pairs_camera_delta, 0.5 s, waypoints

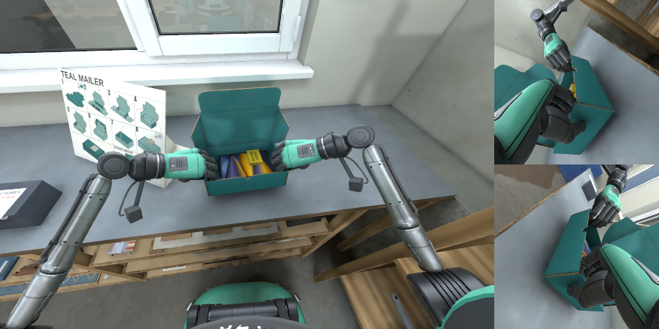R 111 13 518, -21 30 93, -98 1 -22, 5, tips 15 34 124, 22 53 125, 4 55 125, -13 57 120, -27 55 109. L -117 34 489, 22 22 95, -96 23 17, 5, tips 15 -34 124, 21 -54 123, 3 -53 126, -12 -56 121, -27 -55 109. Base. Head -4 40. Camera 1256, 1 -64 -76

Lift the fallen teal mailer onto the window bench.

R: position x=-1 y=+18 z=+13 rotation rx=+5.1 ry=-1.4 rz=+0.9 grip=-5 thumb thumb_x=+3 thumb_y=+24 thumb_z=-9 index index_x=-1 index_y=-11 index_z=-4 middle middle_x=+0 middle_y=-6 middle_z=-2 ring ring_x=+1 ring_y=-4 ring_z=-2 little little_x=+0 little_y=+0 little_z=+0 | L: position x=+2 y=+18 z=+13 rotation rx=+5.2 ry=-0.2 rz=+0.8 grip=-5 thumb thumb_x=+2 thumb_y=-22 thumb_z=-8 index index_x=+0 index_y=+5 index_z=-2 middle middle_x=+1 middle_y=+10 middle_z=-6 ring ring_x=+0 ring_y=+4 ring_z=-2 little little_x=+0 little_y=+0 little_z=+0 | base forward=+0 left=+0 turn_left=+0.0
